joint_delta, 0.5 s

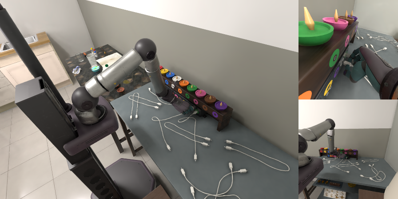R joints 9 67 13 97 67 -57 12, 603 -126 28, 50 -13 -86, 3 -98 17, 1, tips 19 35 107, 18 58 108, 7 45 63, -10 43 56, -22 42 51. Torso joints 776. Base. Camera 46 -650 801, 35 67 -65, 82 -55 -13

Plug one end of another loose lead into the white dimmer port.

R496507506481530488493499t500523484i506477482m500500500r500500500l500500500 B500500500
